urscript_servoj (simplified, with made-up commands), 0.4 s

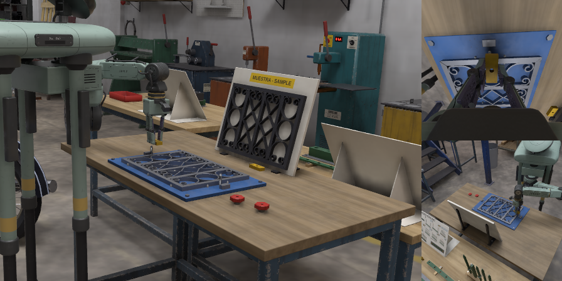R joints -62 105 69 138 -116 -92 -152, 513 -60 927, -1 0 -100, 95 -30 0, 24. Torso joints 619. Base. Camera -885 -1420 1359, 77 60 -22, 63 -78 4
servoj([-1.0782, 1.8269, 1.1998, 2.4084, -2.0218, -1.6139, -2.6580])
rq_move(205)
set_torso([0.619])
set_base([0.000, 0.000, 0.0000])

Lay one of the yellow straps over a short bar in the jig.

servoj([-1.1483, 1.8027, 1.2088, 2.4258, -1.9981, -1.6231, -2.6460])
rq_move(255)
set_base([0.000, 0.000, -0.0001])
